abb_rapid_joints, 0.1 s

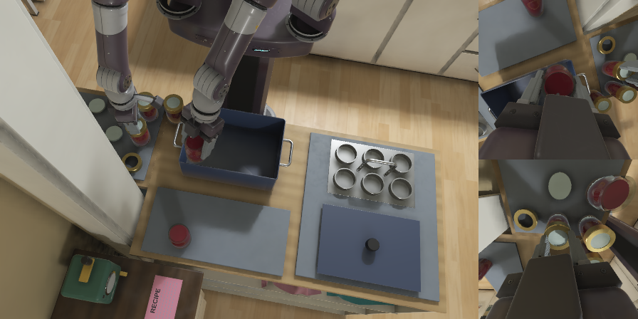R joints 10 23 29 104 0 24 65, 404 -249 111, 0 0 -100, -97 -26 0, 40. L joints -30 23 24 91 0 23 0, 473 -48 188, 27 -15 -95, -50 -86 0, 57. Torso joints 829. Base. Camera 869 96 1080, -39 -3 -92, -18 98 4
T_ROB_R: MoveAbsJ [10.0,23.1,29.0,104.3,0.1,23.7,64.9], vmax, fine, tool0;
T_ROB_R: g_MoveTo 39.5;
T_ROB_L: MoveAbsJ [-29.9,23.0,24.3,91.3,-0.1,23.4,-0.1], vmax, fine, tool0;
T_ROB_L: g_MoveTo 57.2;
Set_torso [829.1];
Set_base [0.0,0.0,0.0];

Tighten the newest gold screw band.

T_ROB_R: MoveAbsJ [10.1,24.3,29.6,103.6,0.2,22.6,94.6], vmax, fine, tool0;
T_ROB_L: MoveAbsJ [-29.9,23.2,24.1,91.0,-0.1,23.7,-0.1], vmax, fine, tool0;
T_ROB_L: g_MoveTo 47.4;
Set_base [0.1,0.0,0.0];
